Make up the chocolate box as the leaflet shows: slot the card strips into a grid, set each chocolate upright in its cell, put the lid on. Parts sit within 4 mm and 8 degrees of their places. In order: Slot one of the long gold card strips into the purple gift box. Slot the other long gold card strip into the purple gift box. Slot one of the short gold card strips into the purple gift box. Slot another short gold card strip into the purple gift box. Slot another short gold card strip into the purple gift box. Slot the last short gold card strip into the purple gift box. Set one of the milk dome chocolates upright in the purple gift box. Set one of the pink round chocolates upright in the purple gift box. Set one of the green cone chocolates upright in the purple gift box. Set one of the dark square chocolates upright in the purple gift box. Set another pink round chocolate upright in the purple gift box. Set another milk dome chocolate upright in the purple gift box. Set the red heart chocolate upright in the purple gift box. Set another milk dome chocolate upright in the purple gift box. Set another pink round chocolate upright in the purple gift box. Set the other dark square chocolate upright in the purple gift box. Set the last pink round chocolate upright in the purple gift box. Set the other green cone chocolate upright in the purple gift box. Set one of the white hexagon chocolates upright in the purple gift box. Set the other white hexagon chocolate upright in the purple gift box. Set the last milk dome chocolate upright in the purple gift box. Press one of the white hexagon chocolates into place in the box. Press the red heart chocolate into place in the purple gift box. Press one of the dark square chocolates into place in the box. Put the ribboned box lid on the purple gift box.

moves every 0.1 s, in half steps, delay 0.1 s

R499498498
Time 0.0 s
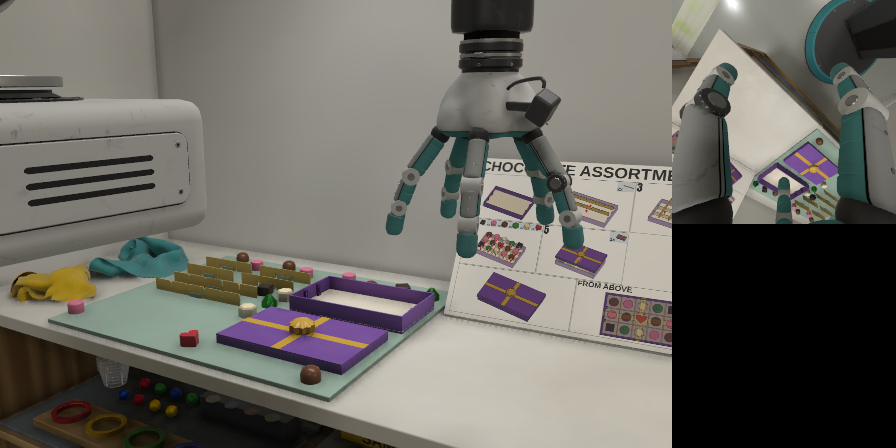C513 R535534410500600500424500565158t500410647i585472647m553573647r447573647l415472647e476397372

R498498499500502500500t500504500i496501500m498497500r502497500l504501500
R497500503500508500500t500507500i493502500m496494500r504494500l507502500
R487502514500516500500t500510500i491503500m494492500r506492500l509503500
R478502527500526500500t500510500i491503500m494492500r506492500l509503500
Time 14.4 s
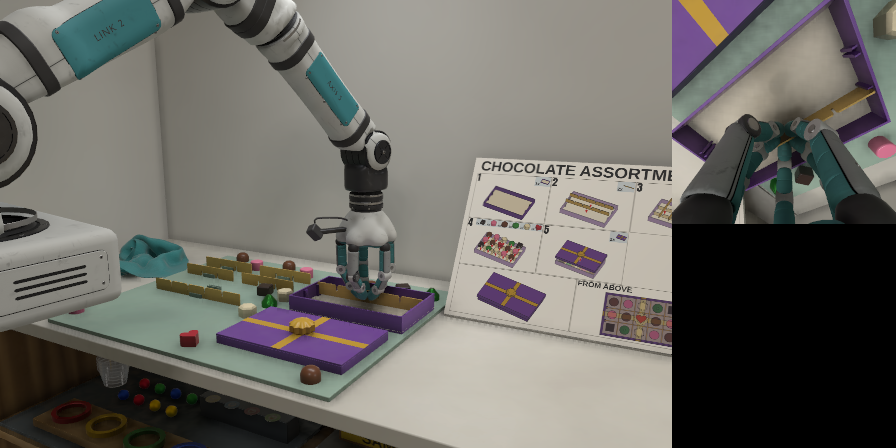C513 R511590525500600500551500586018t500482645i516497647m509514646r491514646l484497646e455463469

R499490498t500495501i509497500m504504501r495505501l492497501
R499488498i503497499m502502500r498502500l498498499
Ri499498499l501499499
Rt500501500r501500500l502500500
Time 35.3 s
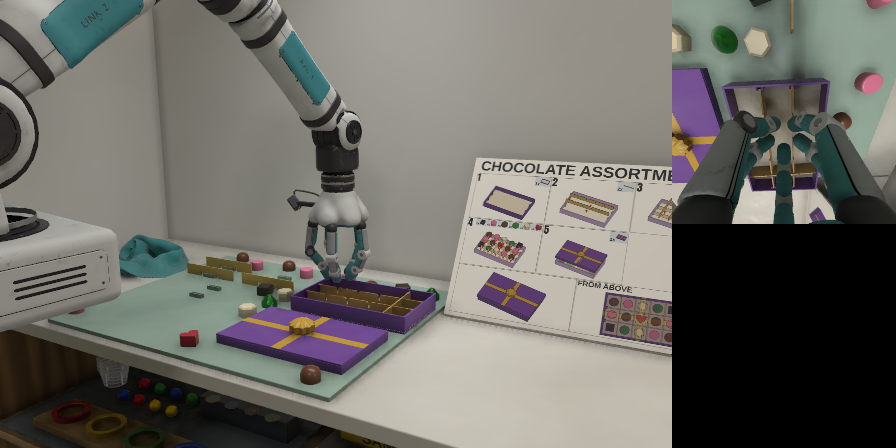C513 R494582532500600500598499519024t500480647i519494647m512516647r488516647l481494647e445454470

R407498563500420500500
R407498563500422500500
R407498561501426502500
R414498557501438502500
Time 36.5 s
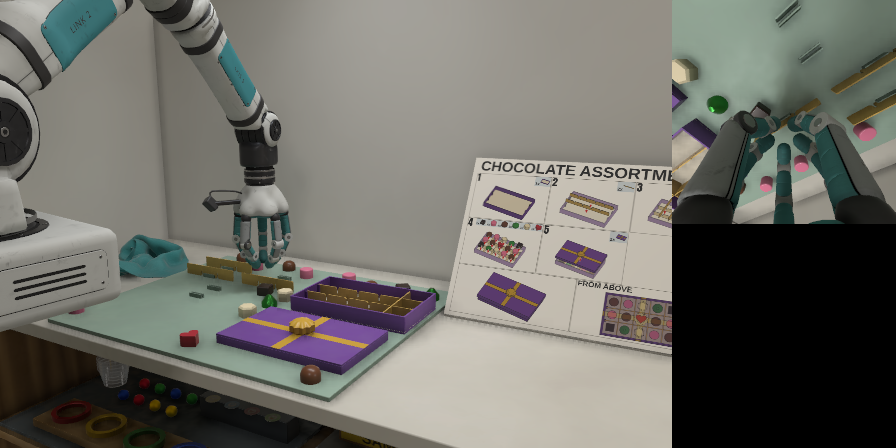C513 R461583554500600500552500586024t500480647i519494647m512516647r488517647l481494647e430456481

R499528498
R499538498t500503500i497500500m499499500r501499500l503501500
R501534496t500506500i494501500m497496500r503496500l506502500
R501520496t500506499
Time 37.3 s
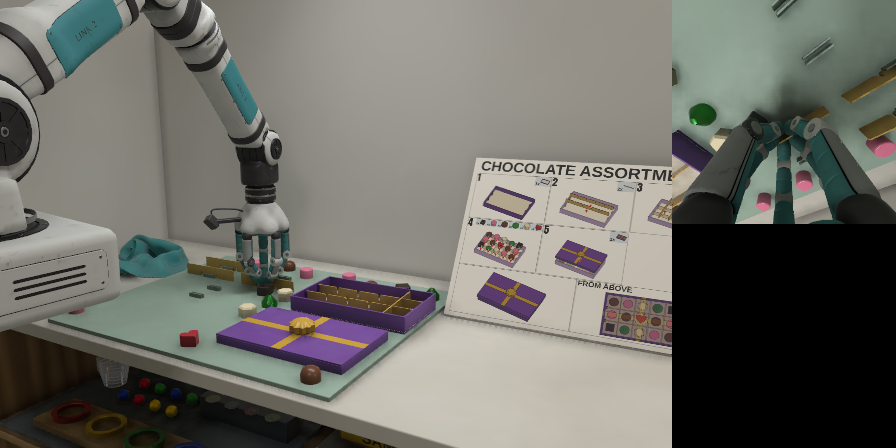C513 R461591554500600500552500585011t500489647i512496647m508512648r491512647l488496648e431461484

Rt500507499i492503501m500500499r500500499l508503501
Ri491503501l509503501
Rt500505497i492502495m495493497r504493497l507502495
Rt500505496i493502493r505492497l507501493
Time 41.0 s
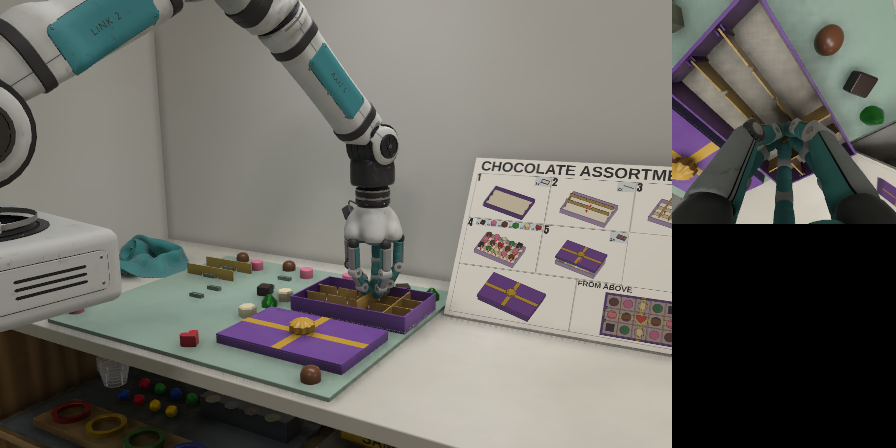C513 R513587519501600501586500449008t500490646i511497647m507511647r493511647l489497647e455459465

Rt500499499i500503499m498497498r501497498l500503499
R499498496499498502500t500494500i506502500m501501499r499501499l494501500
Rt500491500i510500500m503503499r497503499l490500500
R499496498500500500500t500492500i510500500m504503499r497503499
R499490498i507499500m504503500r497503500l493499501
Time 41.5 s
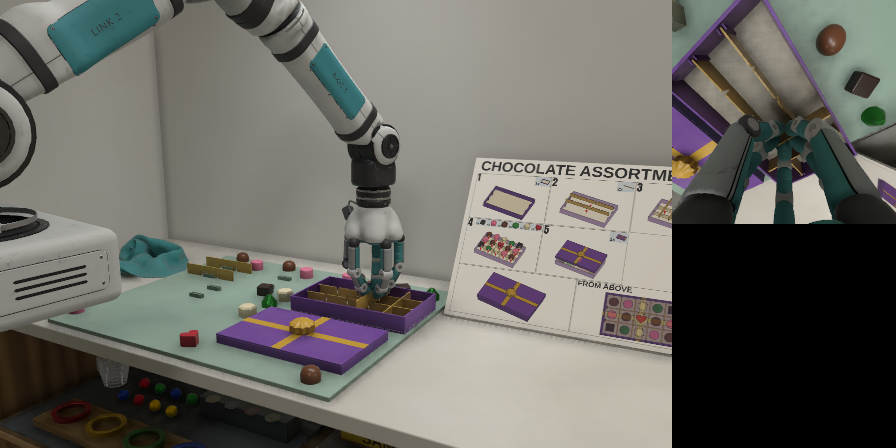C513 R513587519499600500587500450014t500484646i515497647m508513647r492513647l485496646e455460465

R499488498i503498500l497499500
R499490498t500500501i499499500m501500500r499500500l501499500
Rt500501501m499500500
Ri498500500
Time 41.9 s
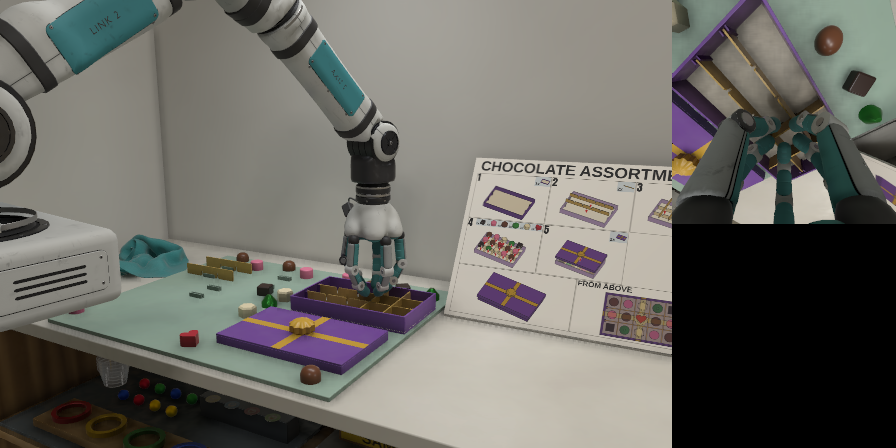C513 R513585519500600500586500450022t500480646i520495647m511515647r489515646l480495647e455459465

Rt500501500l502500500
R499496498i499500500r501500500
R494490502i499500500
R486482510500498500500t500499500i501499500m501501500r499501500l499499500
R468480527500490500500i500499500
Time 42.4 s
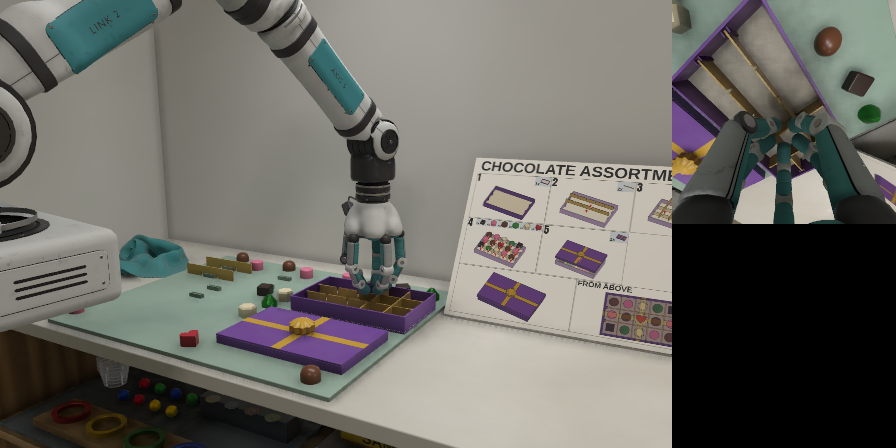C513 R513584520500600500587500450021t500481646i519495647m510515646r489515646l482495647e454458465

R448486545500484500500
R431492560500474500500i500499500l500499500
R423496567500464500500
R421498569500454500500
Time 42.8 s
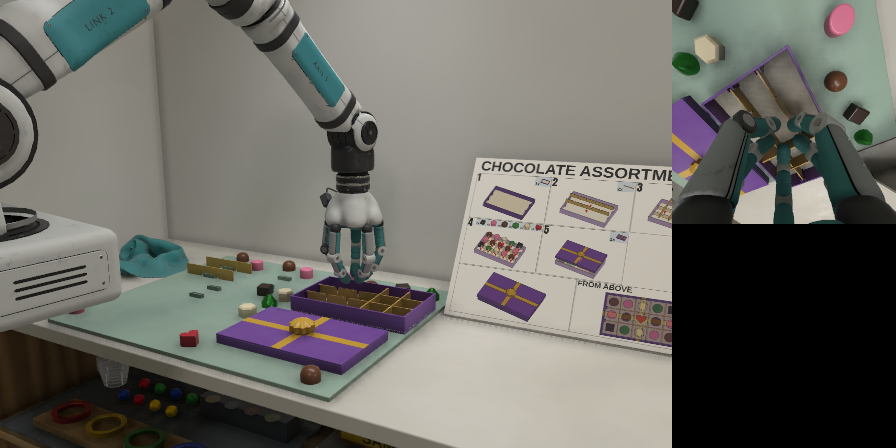C513 R501582531500600500593500464023t500480646i519494647m511516646r488516646l481494647e447457470

R421498569500448500500
R421498569502442501500
R421498569502438501500
R421498567501438502500
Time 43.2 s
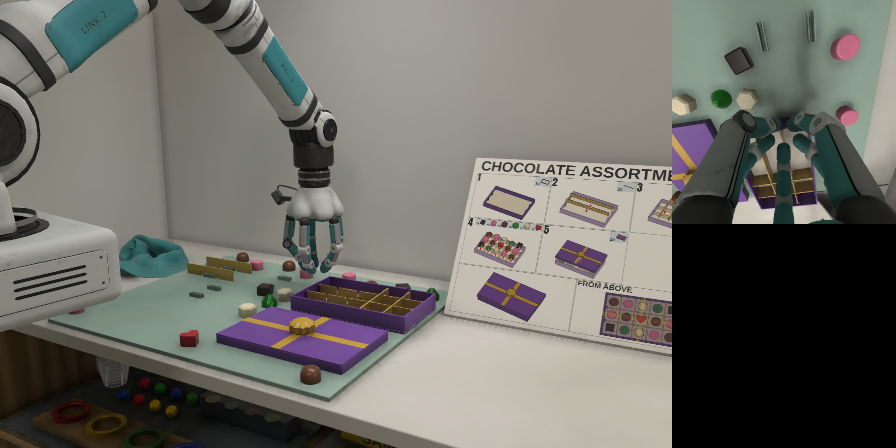C513 R484582546500600500600500503023t500480646i519494647m511516647r488516646l481494647e439458477

R421498569500438500500
R421498569502438499500
R423498569502438501500
R423498569501442502500
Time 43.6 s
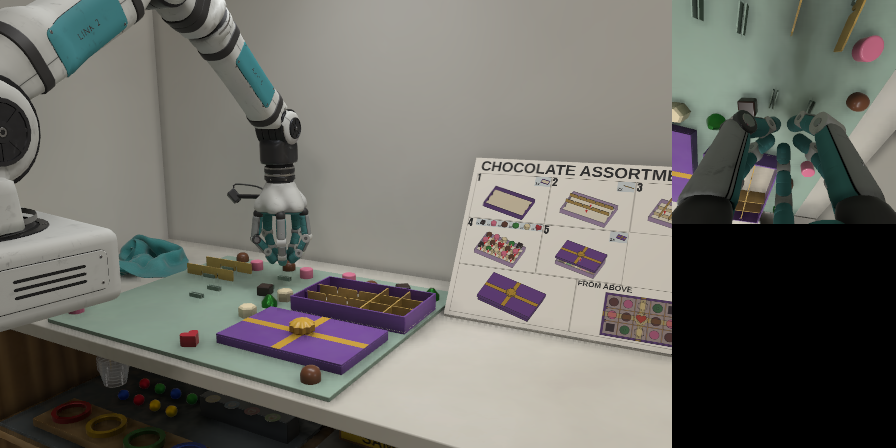C513 R466582561500600500588500548023t500480646i519494647m511516647r488516646l481494647e431462484

R423498569500444500500
R421498569500450500500
R423498567502460501500
R429498561502470501500
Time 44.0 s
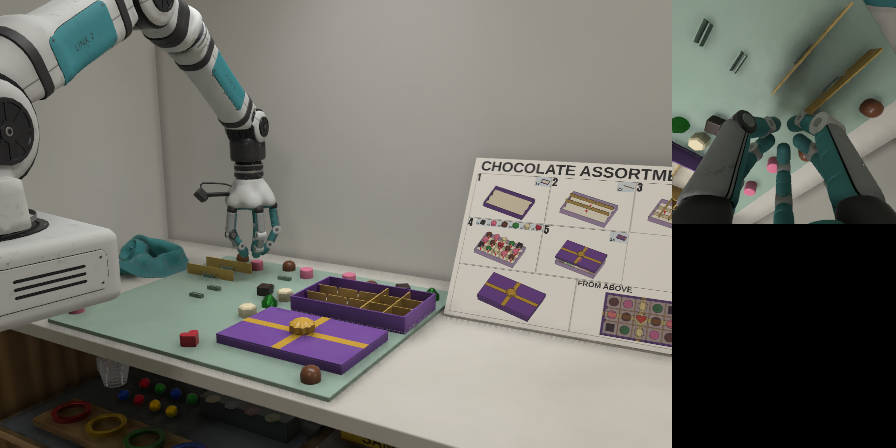C513 R449582576500600500563500578023t500480646i519494647m511516647r488516646l481494647e423469492

R439498552500480500500
R459500534500488500500
R479500516
R493498504
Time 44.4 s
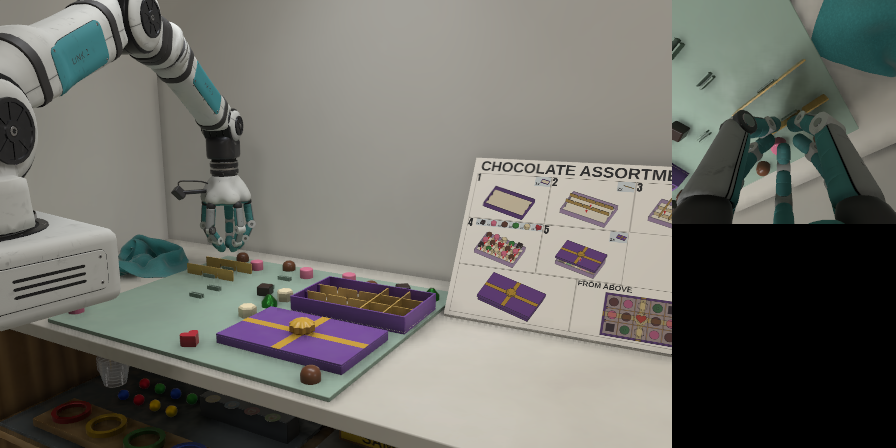C513 R439582585500600500552500585023t500480646i519494647m511516647r488516646l481494647e419475495

R498498499
hold
hold
R501504498
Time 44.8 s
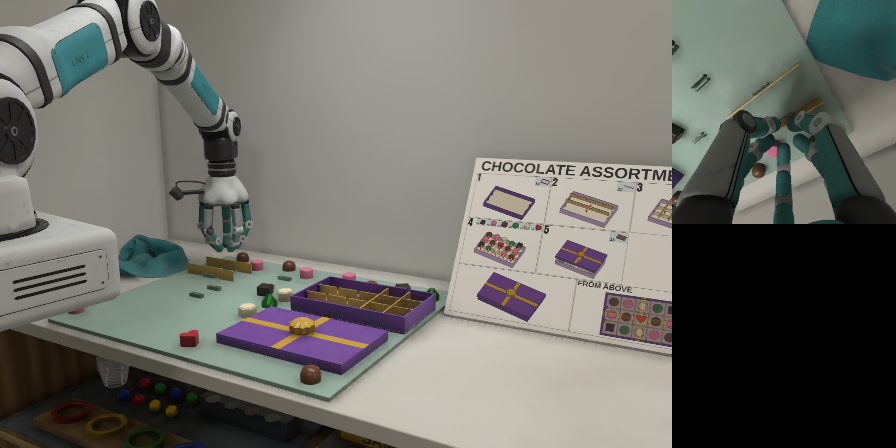C513 R438583586500600500552500586023t500480646i519494647m511516647r488516646l481494647e419476496

R501512498
R501528496
R499538496t500501500i498501500m499499500r501500500l502501500
R499534498t500505500i495502500m497496500r503497500l505502500
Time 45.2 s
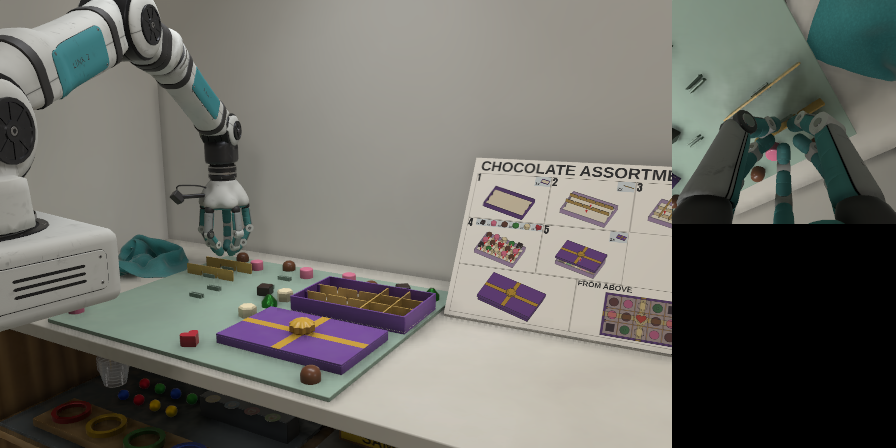C513 R438586586500600500552500585023t500480646i519494647m511516647r488516646l481494647e419478496

R499518498l505502500
R501508496t500505500i494502500m497496500r503496500l506502500
Rt500505500i494502500m497495500r503496500l506502500
Rt500505500i494502499r503496500l506502499
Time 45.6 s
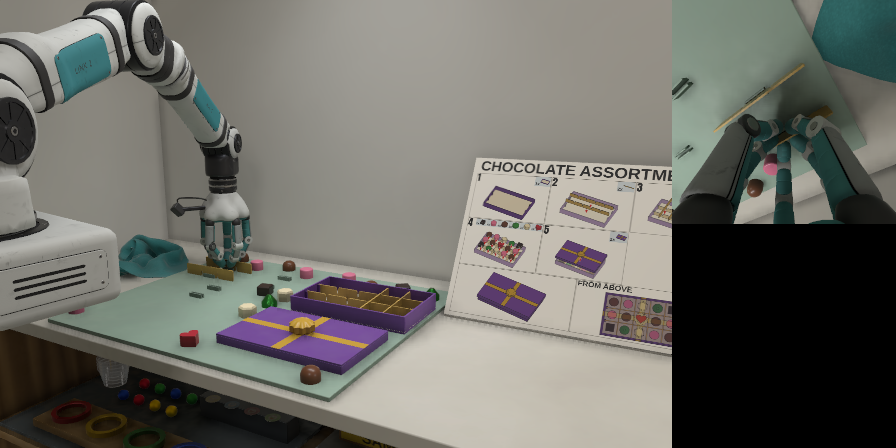C513 R438591586500600500552500585015t500485646i514496647m509513647r491513646l486496647e419481497

R499496498t500505500i493502499m500500499r499500500l507502499
Rt500505500i492503501r499501500l508503501
R499498498t500506499i491503501l508503501
Rm500498499r501498499l508502499
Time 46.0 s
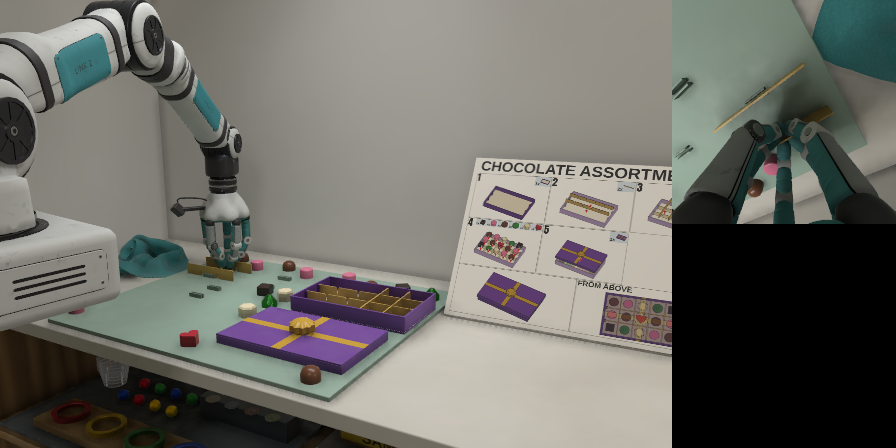C513 R438591586500600500552500585012t500489648i510497650m508513647r491513647l490497650e419481497

Rt500506496i491503493m497494497r504494496l509503493
R501498498t500505496i491502493r504494497
R501490498
R501476498
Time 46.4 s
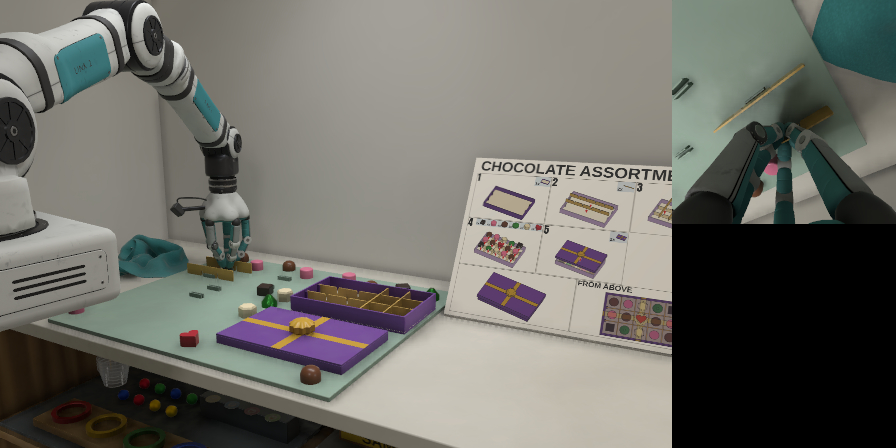C513 R438591586500600500552500585010t500490647i509498649m508512646r492512647l491498649e419480497

R503458495i492502495
R507450488500502500500i492503495
R526458472500508500500t500504498l508503496
R544476455500516500500
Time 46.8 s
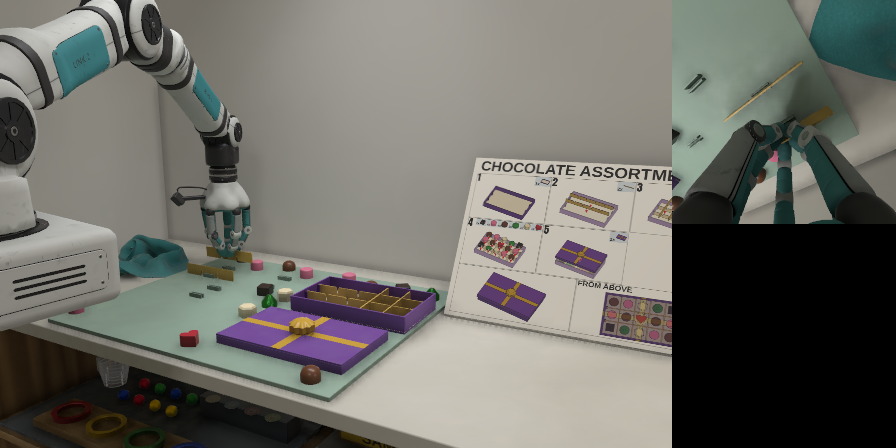C513 R439583585500600500553500585010t500490647i509498649m508512646r492512647l491498649e420474494

R564490437500528500500i493503496l507503496
R573496426500538500500
R578498421500550500500
R578498421500562500500
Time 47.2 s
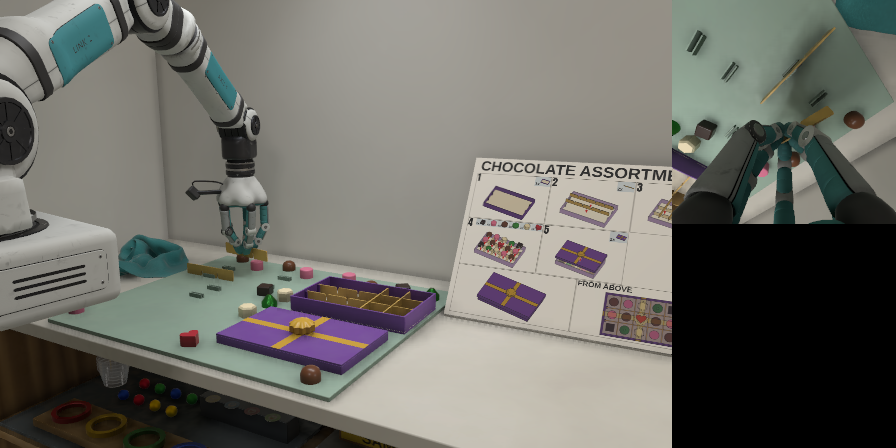C513 R453581572500600500571500570010t500490647i509498649m508512646r492512647l491498649e427464487

R578498421500570500500t500503498
R578498421500572500500
R578498421500574500500
R578498421498574501500t500503498i494504496l506504496
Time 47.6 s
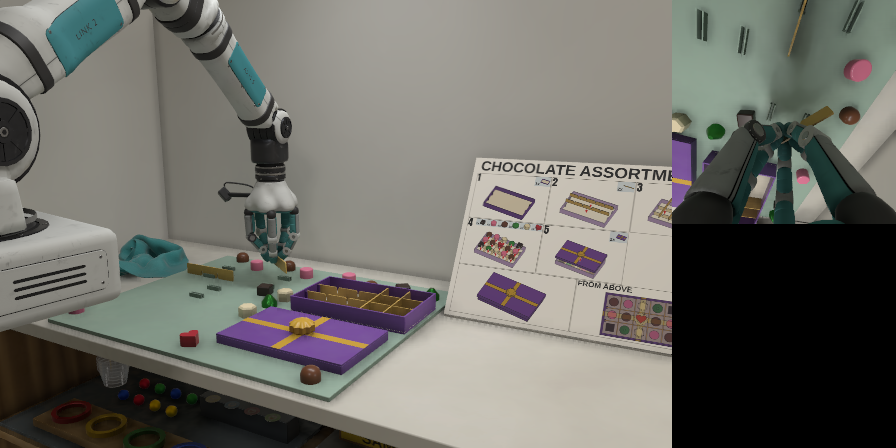C513 R468582558500600501595500533010t500490647i509498649m508512646r492512647l491498649e433459482

R578496421498572501500
R580498420499568498500
R580496422499560498500t500503498
R576498423500550500500
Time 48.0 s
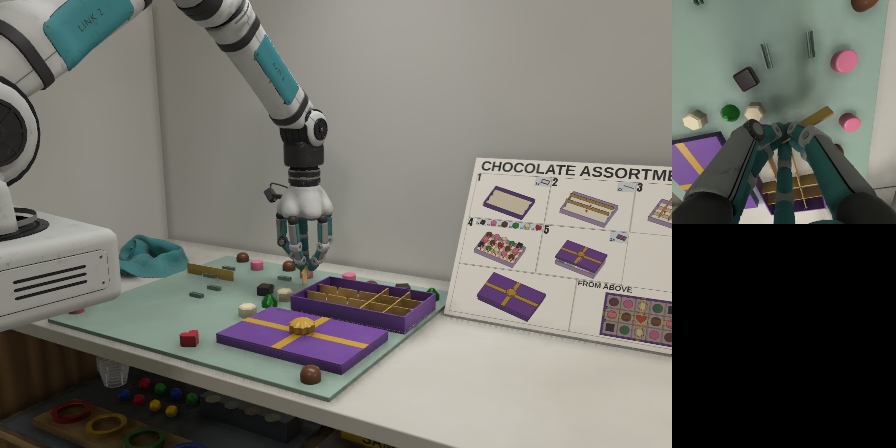C513 R487581539500600501597500474010t500490647i509498649m508512646r492512647l491498649e443455472

R570500429500538500500
R561500436500526500500t500503498
R542500455499514498500
R522502475499506498500
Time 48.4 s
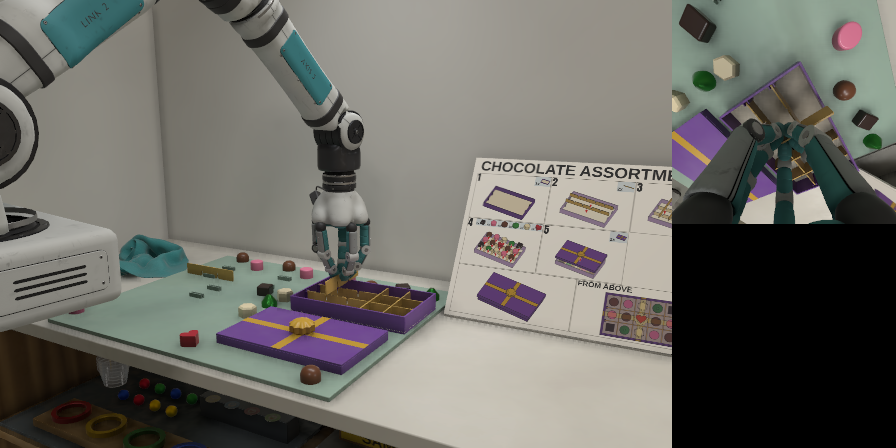C513 R502582526500600501587501451010t500489646i509498649m508512646r492512647l491498649e449454466

hold
hold
R499498498
Rl505504496
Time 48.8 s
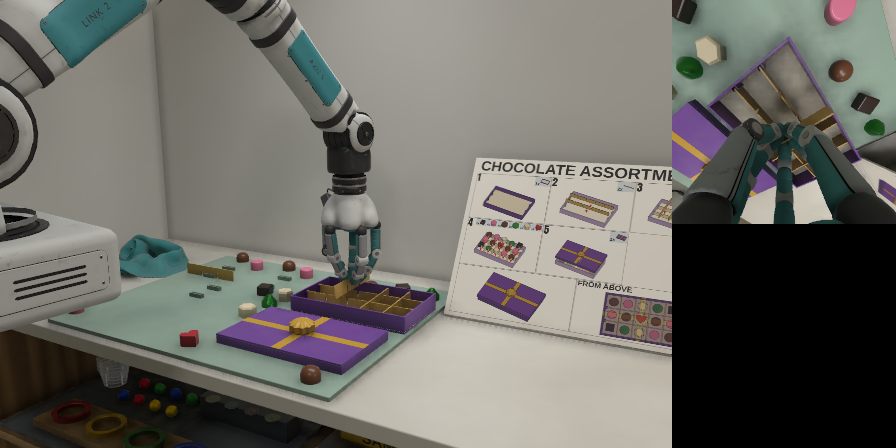C513 R503582524500600501586500449010t500489646i509498649m508512646r492512647l491498649e449455466

hold
R499500498t500502498i495504496
R498502501
R498508501
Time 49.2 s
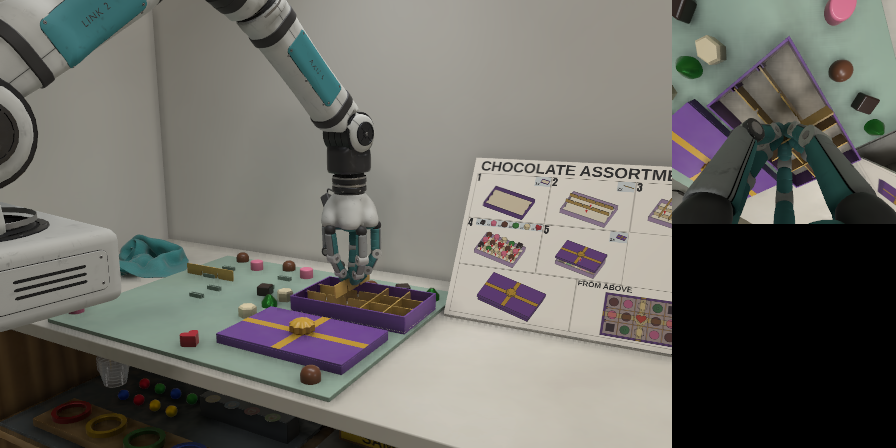C513 R503582524500600501586500449010t500489646i509498648m508512646r492512647l491498648e449455466

R499514498l505505497
R499518498
R499516498i495505497
R499510498500500500500
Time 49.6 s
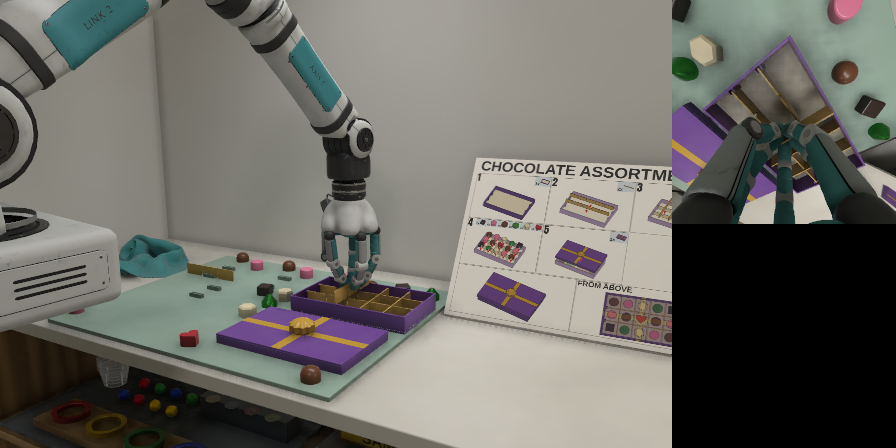C513 R503585524500600500586500449010t500489645i509498648m508512646r492512647l491498648e450456467

R501504498
hold
hold
Rt500500499i499503497m499497498r501497498l501503497
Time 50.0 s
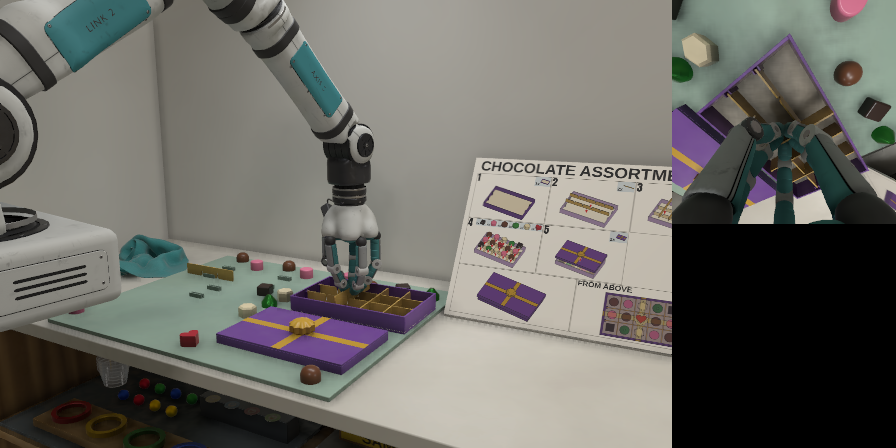C513 R503587524500600500586500449010t500489645i509498648m508512646r492512647l491498648e451457468

Rt500494500i506501499m501500500r499500499l494501499
Rt500491500i511499499m503502500r497502500l489499499
R499496498t500492501i511499500m503502500r497502500l489499500
R499490498t500496501i508498500m503502500l491498500
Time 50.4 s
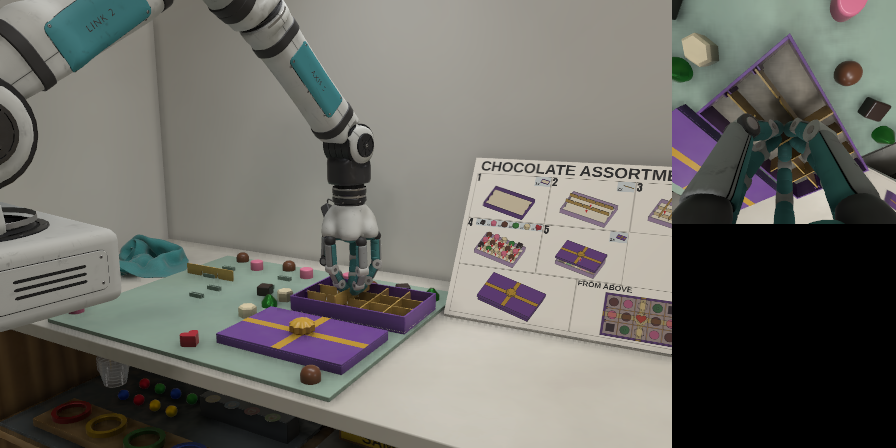C513 R503587524500600500586500449018t500482645i515497647m509514646r491514646l485497647e451457468

R499488498i504498500l496498500
R499490498t500501500i500499500l500499500
Rt500501500i498500500m499500500l502500500
Ri498500500l502500500
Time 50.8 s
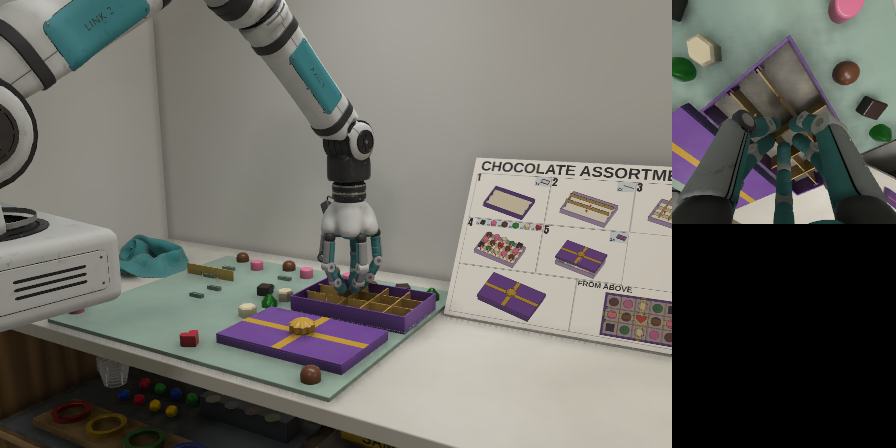C513 R503585524500600500586500449022t500480646i520495647m511515646r489515646l480495647e450456467

hold
Rt500501500l501499500
R499500498500498500500i499499500l501499500
R499502498500496500500l502499500
R499504498500496500500i499499500
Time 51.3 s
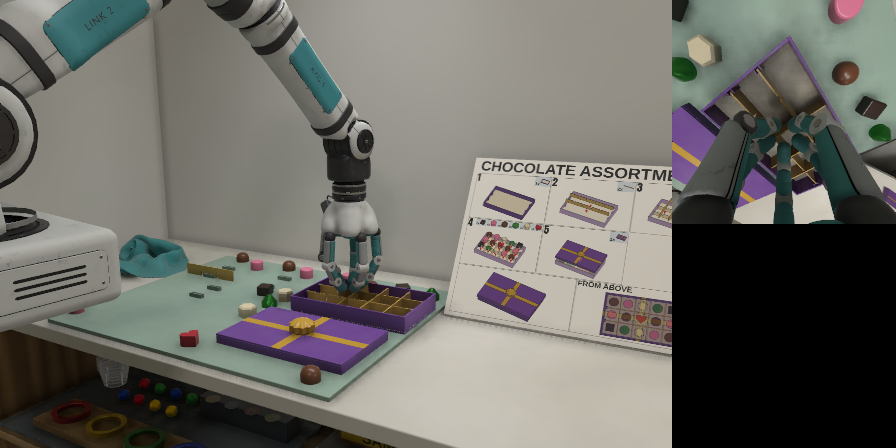C513 R503586524500600500587500450020t500482646i518495647m510515646r489515646l482495647e450457467

R501506498500496500500l501500500
R501504498
R501502498500498500500i498501500m500499501r501499501l502501500
R499500498t500504501i495502500m498496500r503496500l505502500
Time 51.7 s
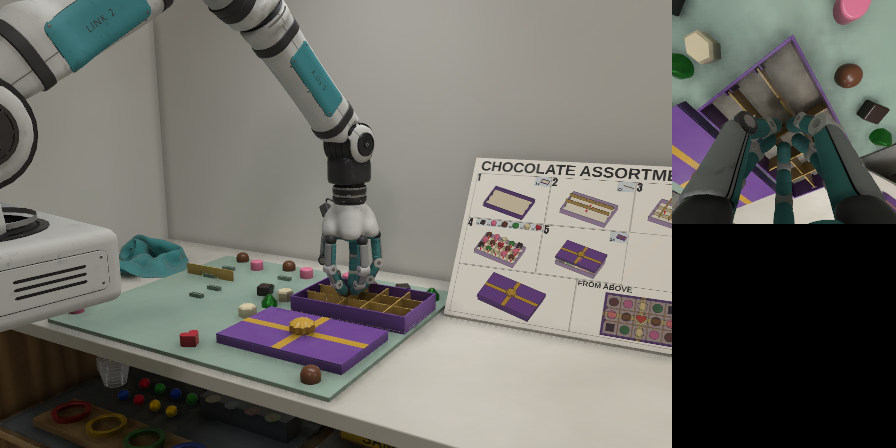C513 R504587524500600500588500452020t500482646i518494647m510515646r489515646l483494647e451457468

R499500498500498500500i495502500m497496500l505502500
Rt500505500i494502499m497495499r504495499l506502499
Rt500506500i494502500m497496500r503496500l506502500
Rt500506500i495502500m497496500r503496500l506502500
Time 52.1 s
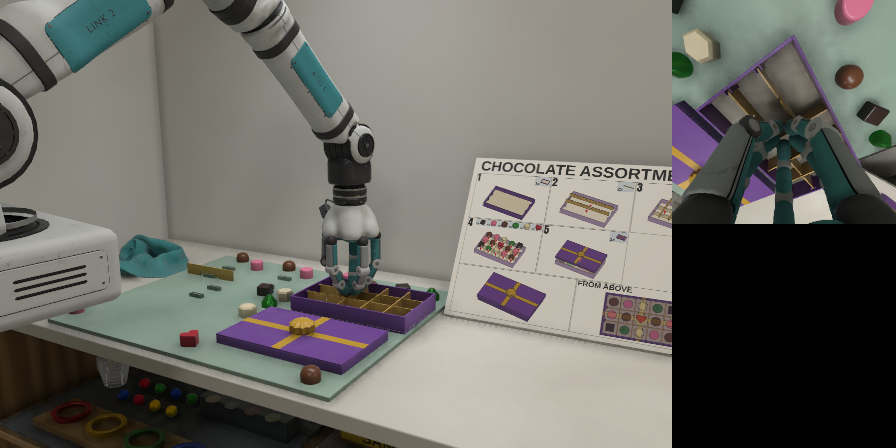C513 R504587525500600500588500453011t500486647i513496647m508511647r492511647l488496647e451458468

Rt500506500i494502500m497495500r503495500l507502501
Rt500507499i492502501m496494501r505493501l508502501
Rt500505498i492502500m495492500r505492500
Rt500509496i489503495m494491494r506491494l512504495
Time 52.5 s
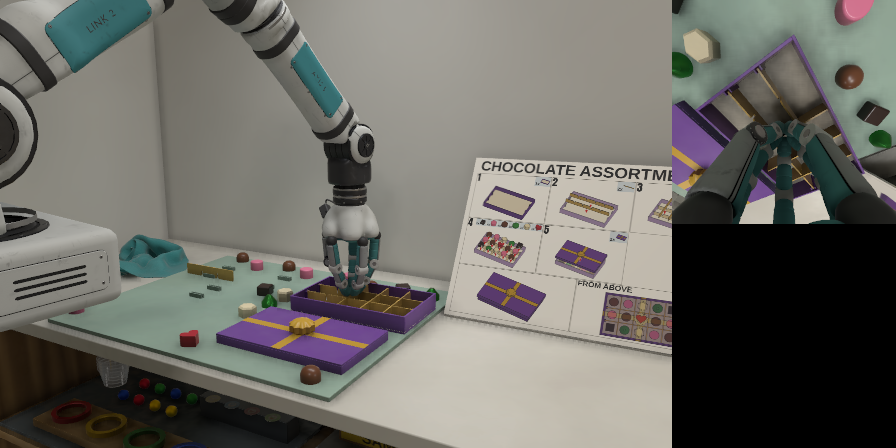C513 R504587525500600500588500453007t500489649i510497650m507510650r494510650l490497651e451458468

Ri488503494
Ri489504495
R499494498499500502500i490504496r506492494
R499490498495500504500
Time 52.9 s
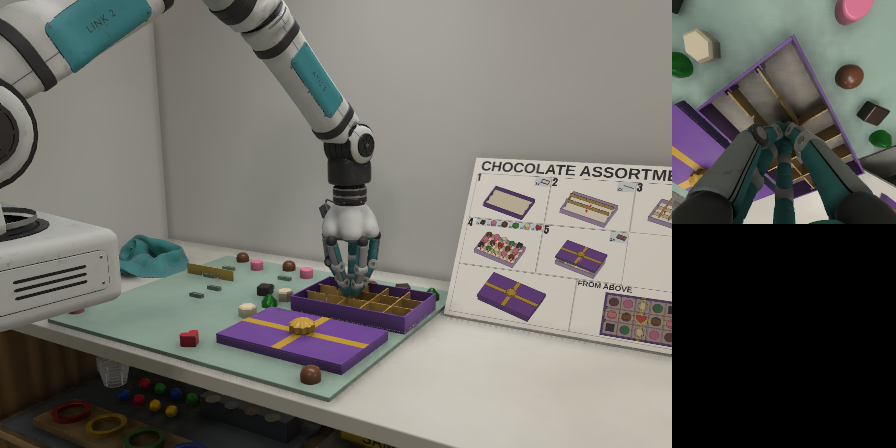C513 R504587525500600500588500453005t500490649i508498651m506509649r494509649l492498651e451458468

R499482498493500504500m494492495
R499476498493500504500m493492495r507491495
R499478498493500504500t500507495i491504495l509504495
R502486499493500504500
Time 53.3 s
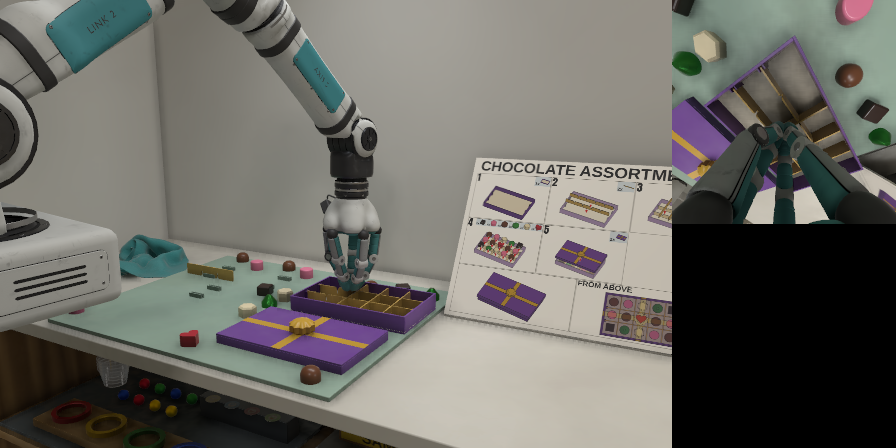C513 R503583524497600495588500453006t500490649i508498651m506510649r495509650l492498651e451458468

R501492498497502503500m494491494
R501492498498506501500i492504495r508491494
R501492498500508500500l509504496
R499494498500506500500l508504496
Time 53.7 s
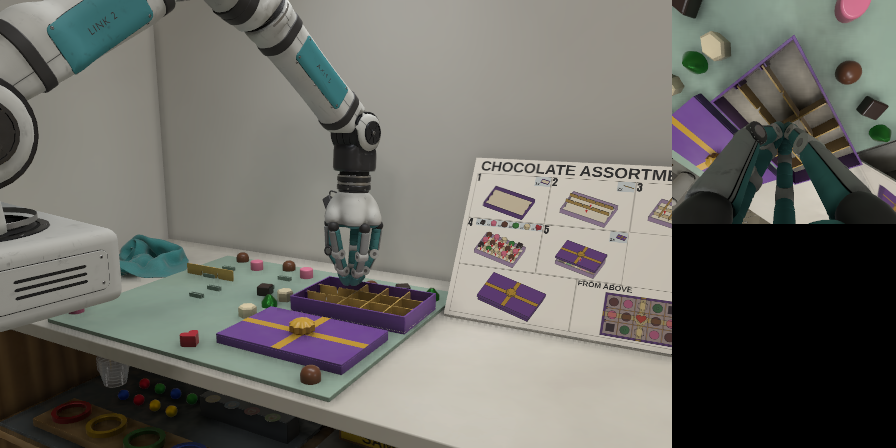C513 R504582524496600492587500451005t500490648i508498651m507509649r495509650l492498651e451459469

R501496498t500507496i492504496
hold
R499498498t500506496i493504496m493492495
hold
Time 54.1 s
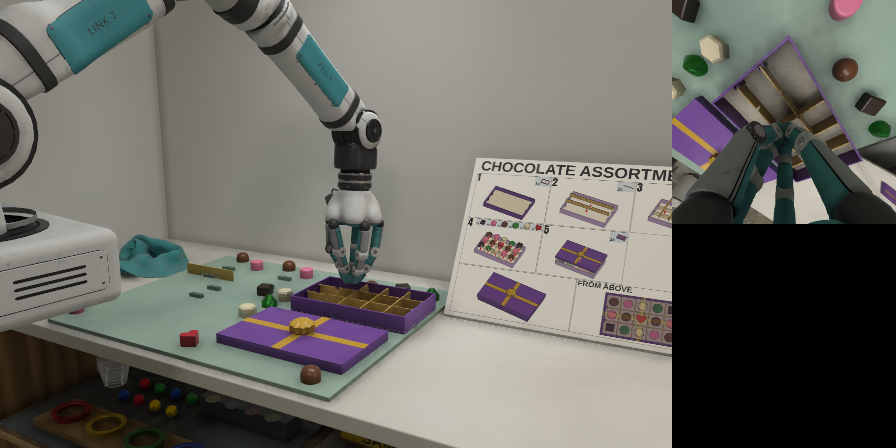C513 R504581525495600492586500449006t500489648i509498650m507509649r495509650l492498651e451459469

Rl507504496
hold
R501498496500504500500i494504496m494491495l506504496
R501498496500508500500r507491495
R499498498498508501500l506504496
R499500498l506504496
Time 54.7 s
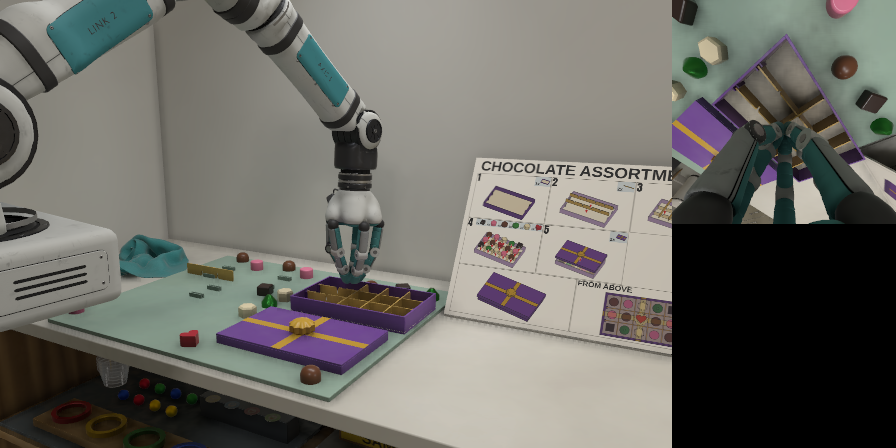C513 R504581524495600492584500446005t500489647i509497650m507509649r495509650l492498650e451459469

R499506498i494504496m493492494r507491494l506504496
R501514498t500505496
R499518498i495504496m492492494l505504496
R499518498r506492494
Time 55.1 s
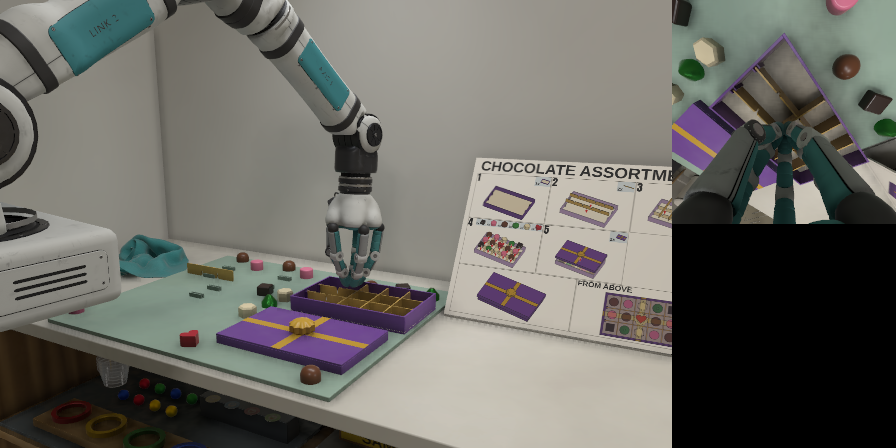C513 R504584524495599491584500445005t500489647i509497650m507509649r496508650l491497650e452460469

R499514498m493492494
R499508498m493492495
Ri496505497r506492495l505505497
R499500498r505492495l504505497
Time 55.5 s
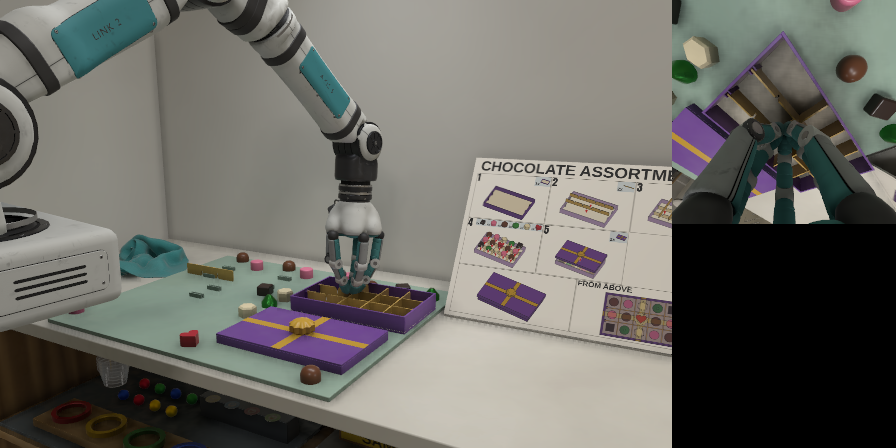C513 R504587524495599491584500445005t500489646i509497649m507509649r495508649l491497649e452462470

Rt500504497i498504497m494493495r505493495l503504497
Rt500498499i505502499m497498497r501498497l496502500
Rt500491499i512499498m501504497r498504497l487499498
R501496496t500490500i514499498m503506498r497506498l485498498
R501492496t500493501m502505499
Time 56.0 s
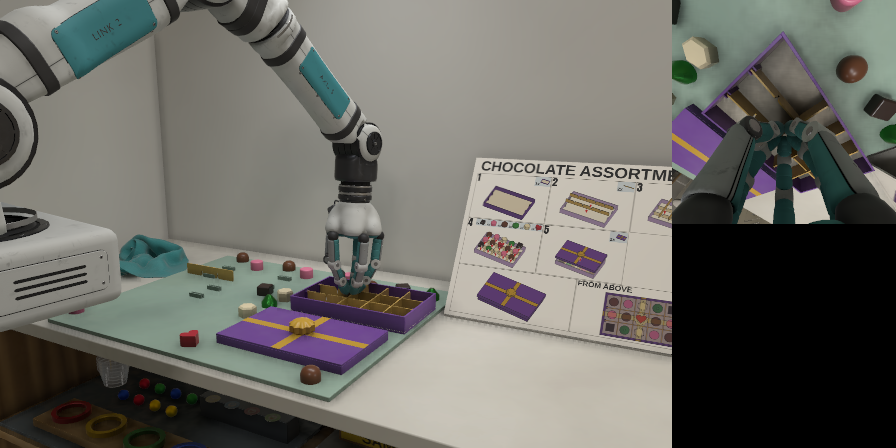C513 R504587525495599491584500445011t500484645i516497647m507510647r493510647l484497648e452462470

R499488498i505498500r498504500l495498499
R499488498t500501500i500499500m501501500l500499500
Ri498499500r499501500l503500500
Ri497500500r499500500l503500500
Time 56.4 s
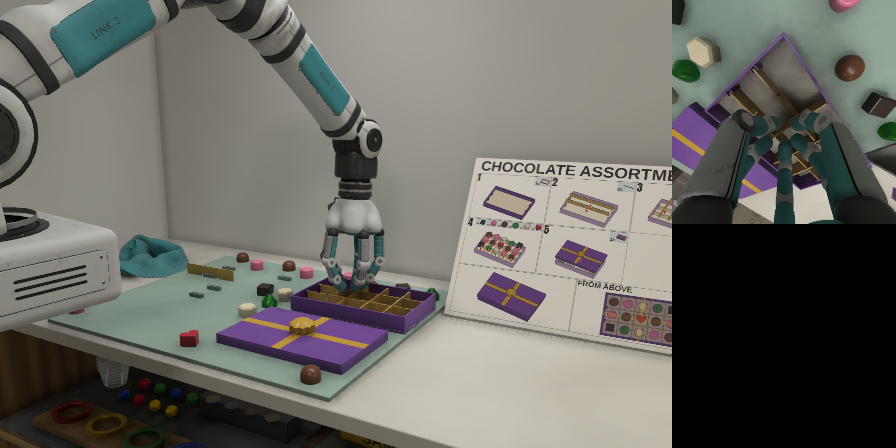C513 R504585524495599491584500445020t500480646i523495647m509514646r491515647l477495647e452461470

Rt500501500r499500500l503500500
Ri498500500
R496494501i498499500l502499500
R491486505502498499500t500501500
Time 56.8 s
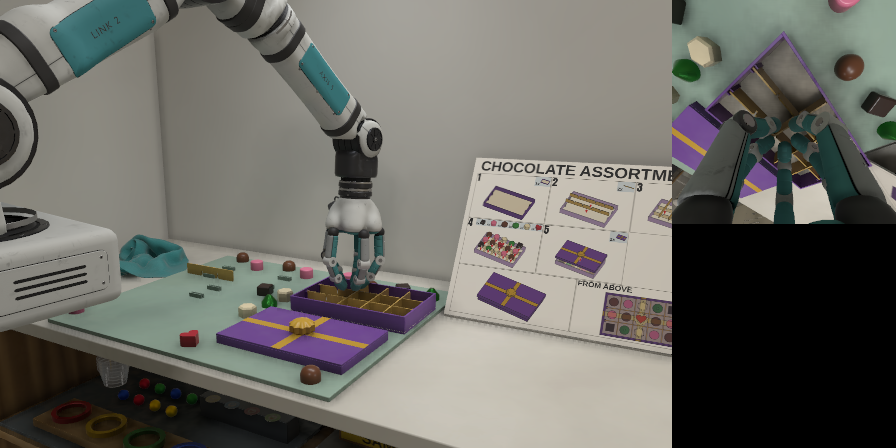C513 R504585525495599491584500445020t500481646i520495647m510514646r490515647l480495647e452461470

R475482513502492499500t500499500i500499500m502502500r498502500l500499500
R454484527502484499500
R433490543502474501500
R419494553503462503500
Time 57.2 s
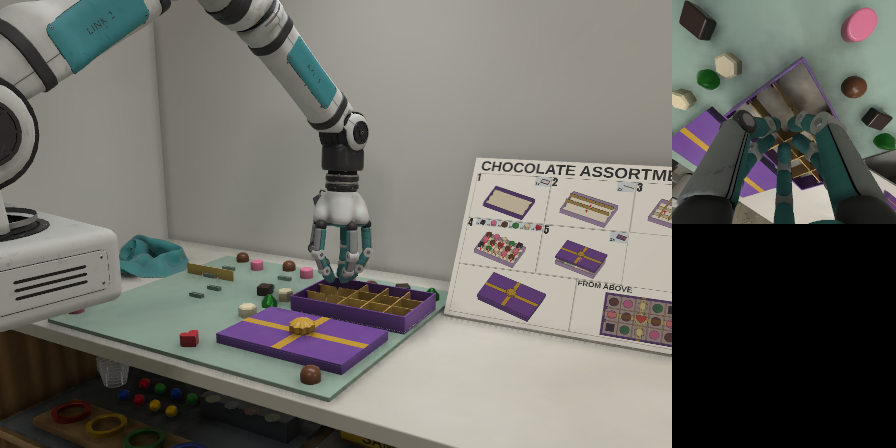C513 R497582529496600492588500453023t500480646i520494647m511516646r489516647l481494647e448458471

R413498555505450503500i499500500
R414500557507440502500
R414498557507434502500l501500500
R414498557507430502500
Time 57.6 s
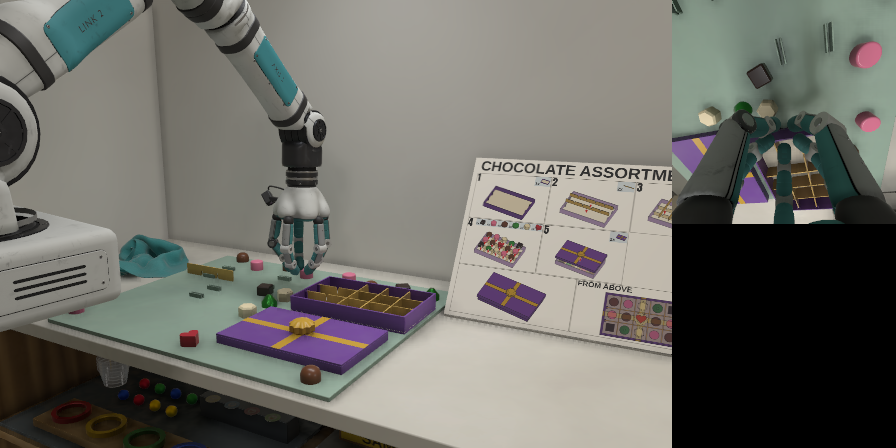C513 R476582543497600494600503496024t500480646i519494647m511516646r488517647l481494647e437456477

R411498555507428502500
R411498555507426502500
R414498557506428500500
R414498557506430500500
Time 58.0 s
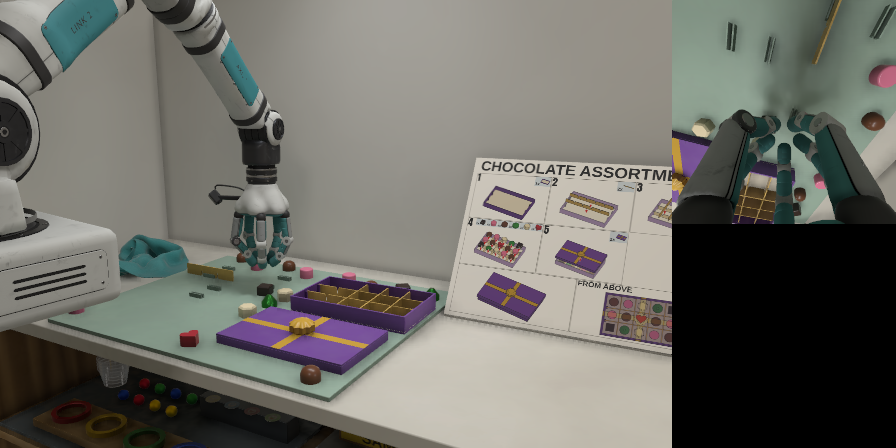C513 R457582555499600497587502549024t500480646i519494647m512516646r488517647l481494647e428457482

R414498557504436501500
R414498557504444501500
R419498553504456499500
R426496547502468499500
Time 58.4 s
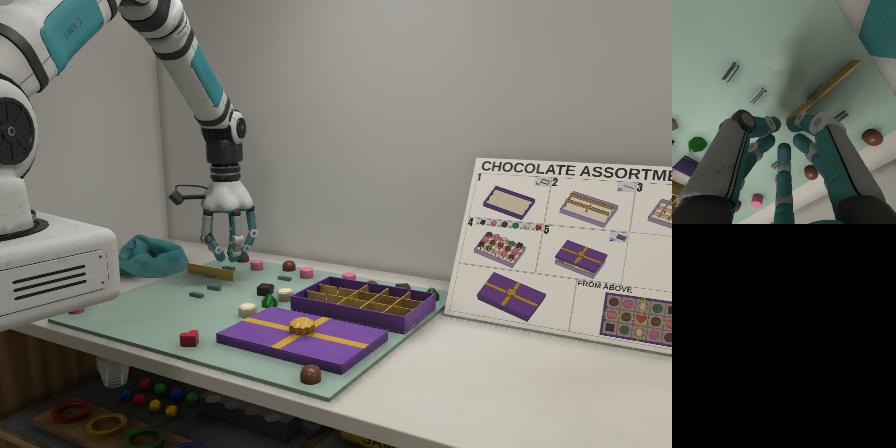C513 R439582568500600500560500580024t500480646i519494647m512516646r488517647l481494647e419460487

R443498534502480499500
R468500519502490501500
R488500508
R496500501
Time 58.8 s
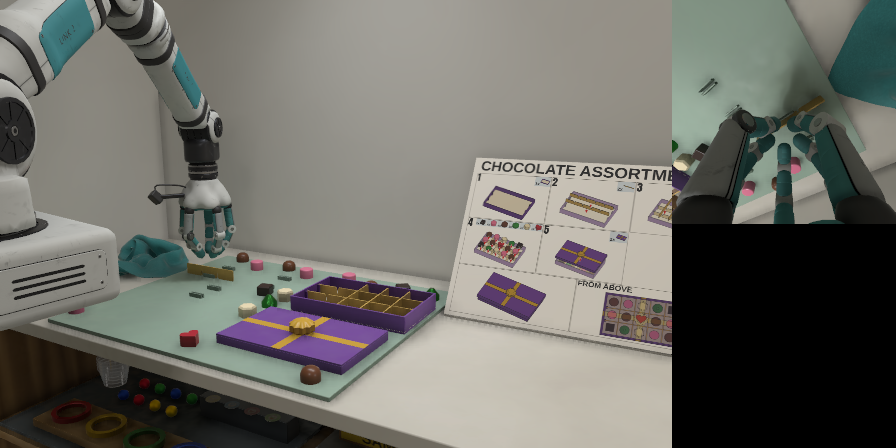C513 R430582573500600500552500586024t500480646i519494647m512516646r488517647l481494647e415462489

R499500498500500500500
R499498496
hold
R499500498
